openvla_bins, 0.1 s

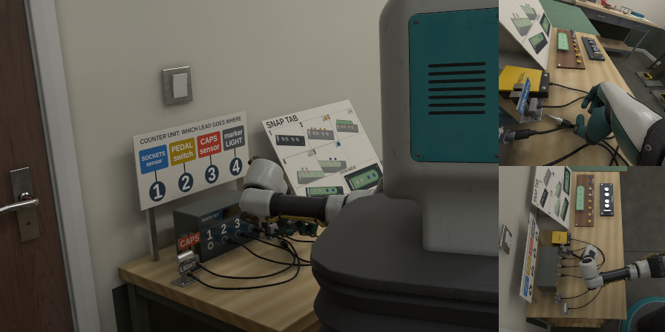R 112 166 1421, -6 82 57, 94 -14 30, 5, tips 18 32 107, 18 62 108, 7 43 74, -10 40 66, -22 39 59. Base. Camera 540, -7 -97 -24

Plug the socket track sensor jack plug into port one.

132 131 131 128 130 129 14 128 128 128 128 128 128 128 128 128 128 128 128 128 128 128 128 128 128
